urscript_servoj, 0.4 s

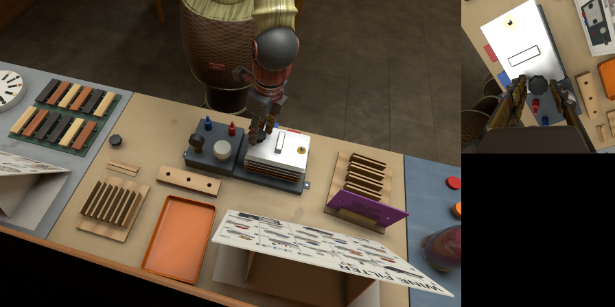R joints -22 18 32 92 0 38 -43, 547 214 159, 0 0 -100, 91 -41 0, 46. Torso joints 279. Base. Camera 983 227 785, -49 -10 -87, -23 97 2
servoj([-0.3915, 0.3097, 0.5502, 1.6104, -0.0020, 0.6701, -0.7579])
rq_move(166)
set_torso([0.279])
set_base([0.000, 0.000, 0.0000])

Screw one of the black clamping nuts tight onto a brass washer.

servoj([-0.3922, 0.3098, 0.5522, 1.6084, -0.0046, 0.6688, -1.6751])
set_base([0.000, 0.000, -0.0001])
